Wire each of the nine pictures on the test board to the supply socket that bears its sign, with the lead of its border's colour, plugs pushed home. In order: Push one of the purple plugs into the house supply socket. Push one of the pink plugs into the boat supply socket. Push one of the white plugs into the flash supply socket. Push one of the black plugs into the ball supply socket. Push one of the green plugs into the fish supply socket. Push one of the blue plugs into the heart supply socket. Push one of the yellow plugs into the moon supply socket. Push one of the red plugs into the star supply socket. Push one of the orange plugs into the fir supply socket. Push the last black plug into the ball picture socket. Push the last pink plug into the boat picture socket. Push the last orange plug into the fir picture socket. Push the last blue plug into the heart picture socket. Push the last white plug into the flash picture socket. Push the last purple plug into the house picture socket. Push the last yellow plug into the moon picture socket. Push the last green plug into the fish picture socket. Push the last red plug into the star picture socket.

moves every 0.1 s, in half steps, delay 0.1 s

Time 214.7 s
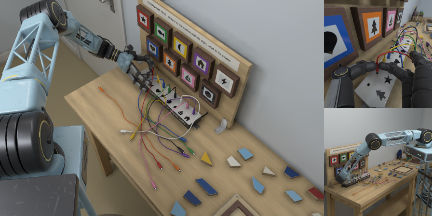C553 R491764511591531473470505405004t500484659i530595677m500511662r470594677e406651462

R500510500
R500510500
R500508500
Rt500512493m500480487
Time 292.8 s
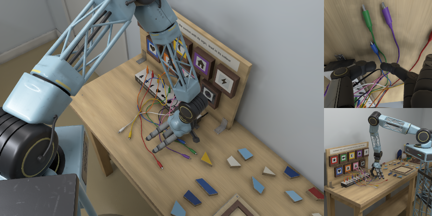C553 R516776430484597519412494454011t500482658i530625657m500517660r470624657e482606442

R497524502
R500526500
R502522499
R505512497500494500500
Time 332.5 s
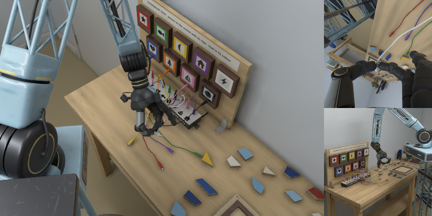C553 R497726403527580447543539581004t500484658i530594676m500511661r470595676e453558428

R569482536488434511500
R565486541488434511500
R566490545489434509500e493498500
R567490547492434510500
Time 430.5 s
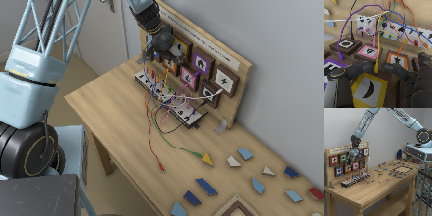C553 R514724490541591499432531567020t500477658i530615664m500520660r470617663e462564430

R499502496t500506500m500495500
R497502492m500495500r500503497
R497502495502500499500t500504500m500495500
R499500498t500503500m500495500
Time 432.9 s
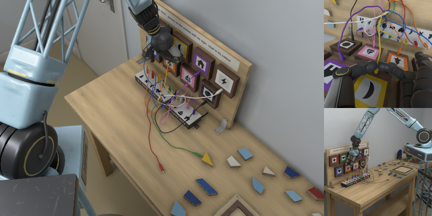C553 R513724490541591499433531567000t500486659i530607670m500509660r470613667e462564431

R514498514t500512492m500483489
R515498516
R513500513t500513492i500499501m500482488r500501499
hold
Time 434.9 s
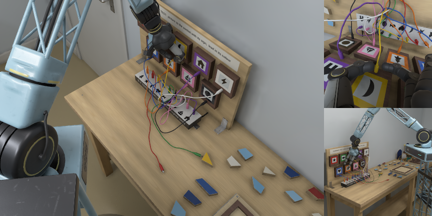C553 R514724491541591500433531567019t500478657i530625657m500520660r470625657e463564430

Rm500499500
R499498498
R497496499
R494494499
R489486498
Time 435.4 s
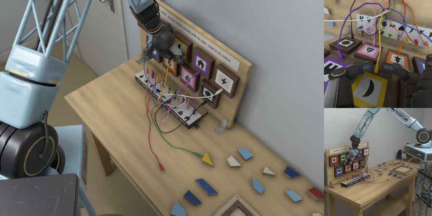C553 R514723491541591500433531567017t500479657i530625657m500519660r470625657e462564430

R484476494
R471464485
R455458472498502501500
R436454458495502503500
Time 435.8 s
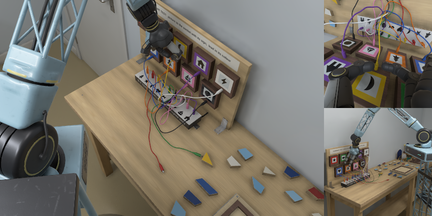C553 R508717488541591500433531567017t500479657i530625657m500519660r470625657e458558426

R423458441493504504500
R416468421491506504500
R414480406487508506500
R417494397486510507500e484466465
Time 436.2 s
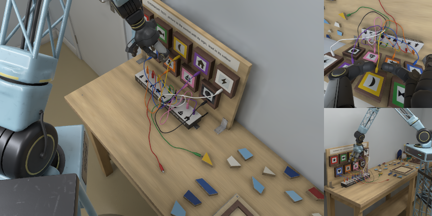C553 R492710473538592493434532568017t500479657i530625657m500519660r470625657e450547419

R428504392484514508500e494476473
R447520384482524509500
R463532383483534511500
R485548383485544510500
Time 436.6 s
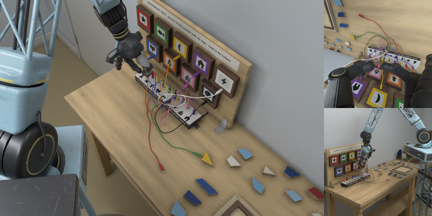C553 R481712452533593481441536572017t500479657i530625657m500519660r470625657e450544415

R501556382487550509500
R514564380488554508500
R521568383493556507500
R531572391496556505500
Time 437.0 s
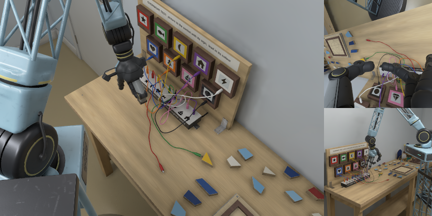C553 R481725425516592464471539587017t500479657i530625657m500519660r470625657e460550418

R544574396498554504500e595554502
R560576405503550501500
R570574410508548497500
R571572412511548491500
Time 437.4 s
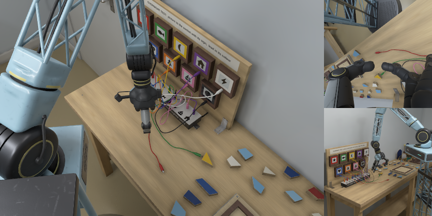C553 R490739407503592461500539592017t500479657i530625657m500519660r470625657e479562419

R570570410511546483500
R569568416511540476500
R567566431512534471500
R572558464515524468500
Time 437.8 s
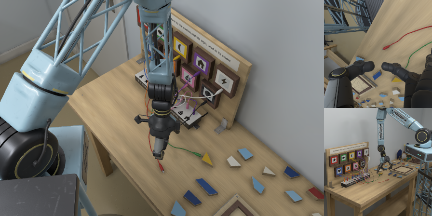C553 R505753390502595468534530589017t500479657i530625657m500519660r470625657e487575423

R579550500517514467500
R588538542518504469500
R591528572517498472500
R587522584515496476500
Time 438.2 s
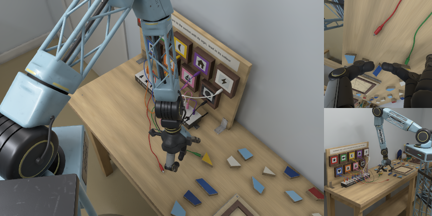C553 R524764394521596479547509588017t500479657i530625657m500519660r470625657e482588435

R576520579516496480500
R558518565513496484500
R539514544509498489500
R519508526
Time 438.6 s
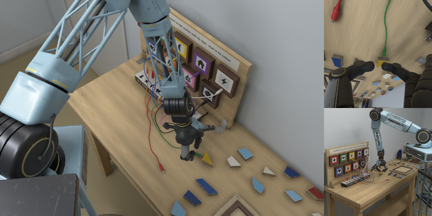C553 R537768405530594487547497588017t500479657i530625657m500519660r470625657e479596440

R506504513
R501502504
hold
hold
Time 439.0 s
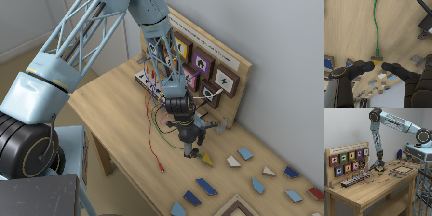C553 R538769408532594488546496588017t500479657i530625657m500519660r470625657e478597441

R497512502
R493526504502498499500
R491544508
R488552508502498499500
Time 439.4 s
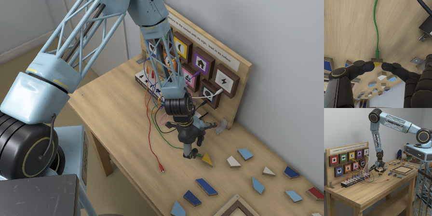C553 R537773409532594489546495589017t500479657i530625657m500519660r470625657e477602443

R492548506500498500500
R495538503
R498526501
R498518501
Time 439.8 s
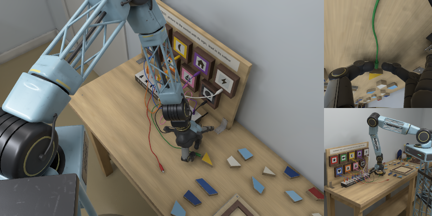C553 R536782409532594489545495589017t500479657i530625657m500519660r470625657e477611446

R500510500
hold
Rt500499501i500499501
Rt500499502
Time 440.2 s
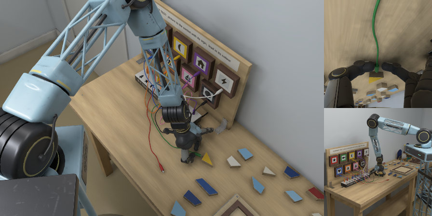C553 R536782409532594489545495589016t500480657i530626656m500519660r470625657e477611446

hold
Rt500498502
R502502499i500498502
Rt500498502
Rt500498502
Rt500498503
hold
Rt500500502i500499501m500499501
Rt500504500m500495500
Ri500499500m500495500
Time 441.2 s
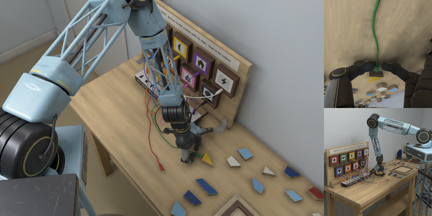C553 R536782409532594489545495589014t500480658i530625657m500517660r470625657e477611446

R500504500t500504500i500499500m500495500
Rt500503500m500495500
Rt500503501m500495500
Rt500500501i500500501m500495500
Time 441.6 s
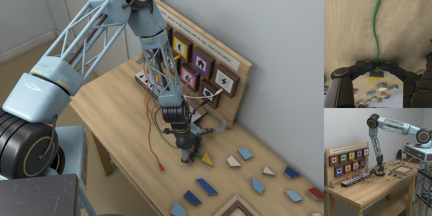C553 R536782409532594489545495589005t500484657i530625656m500512660r470625657e477611446

Rt500501499m500496497r500498502
Rt500504497i500495505m500491494r500493506
Rt500507496i500493506m500488492r500493506
Ri500491507r500492506
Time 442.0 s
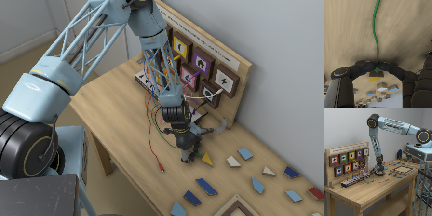C553 R536782409532594489545495589005t500483657i530624657m500511660r470621660e477611446

Rt500508496i500492507m500487492r500492506
R500504500499498498500i500492506r500492506
Rr500492505
R500502500i500489508r500492505
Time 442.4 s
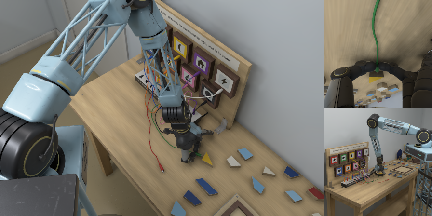C553 R536782409533594490545493589005t500484657i530619662m500511660r470611668e476612447

R499496498i500490507r500492505
R498486497r500492505
R498472497r500493504
R499460496
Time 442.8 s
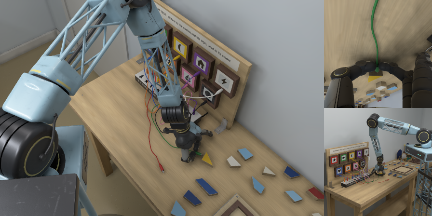C553 R536779409534594491544493589005t500484657i530606672m500511660r470600674e476609446

R501468497i500502499m500489494r500497501
Rt500505498m500493496r500497501
Rt500504498m500494497
R501500502r500497501
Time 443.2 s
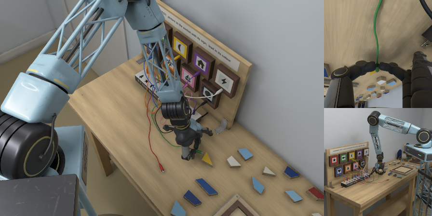C553 R536775409533594490544494590005t500484658i530606672m500511660r470597676e475605445

hold
hold
R491496494t500506497i500502498m500490495r500503499
R480492484t500509495m500486492
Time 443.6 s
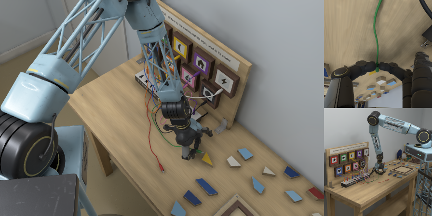C553 R536775409533594489544494590005t500484658i530607671m500511660r470594676e475604445

R463486469500498500500i500501499m500485491r500501499
R445480457t500510495m500484491r500499500
R430476445498498501500r500498501
R422472437498496501500e448498523
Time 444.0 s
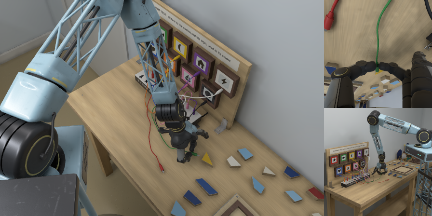C553 R526771401533594490543495590004t500484658i530604673m500511661r470596676e469603448

R418470434
R416470435498496501500t500511493m500483489
R420470440497496499500t500513492m500480487
R425472452497496499500t500514491m500477484
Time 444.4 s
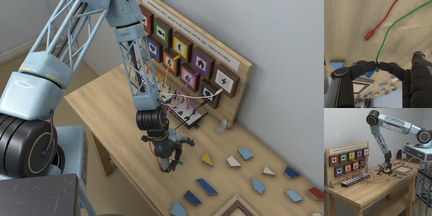C553 R509765388533594490540495591004t500484658i530604673m500511661r470595676e458603452

R433472479497494499500t500516489m500474481
R446470512497490502500t500513491i500503498m500478485r500497501
R459468551496488501500t500511493m500483489
R468468579496486501500r500498500
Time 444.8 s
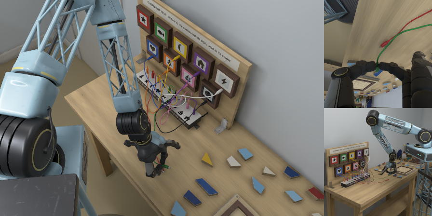C553 R497758389534594491534497594004t500484658i530603673m500511661r470593677e444599455

R468468593494484502500i500504497r500501500
R464466594494482502500t500510494m500484490
R452464587494480502500i500505497
R442462582494480499500
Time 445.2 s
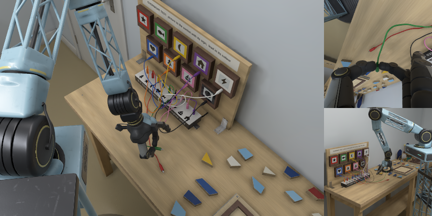C553 R491753405534593491524500597004t500484658i530602674m500511661r470594677e426585451

R432460574494478499500
R427460567493476500500
R425458564491472501500
R424456562491470501500
